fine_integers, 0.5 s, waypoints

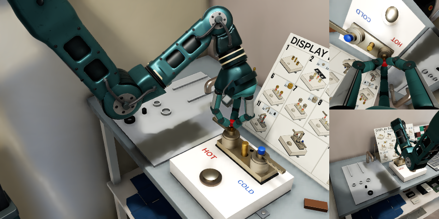R 444 -181 139, 1 0 -100, 6 100 0, 10, tips 0 -12 152, 12 7 152, -12 7 152. Base. Camera -131 -602 693, 52 61 -59, 74 -67 -4
44449,-18071,13910,874,31317,67,1002,0,-1211,15181,1216,702,15189,-1194,689,15172,0,0,0

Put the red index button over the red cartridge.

44515,-18055,13154,875,31318,67,0,0,112,14467,-624,-363,14057,628,-366,14063,5,0,3
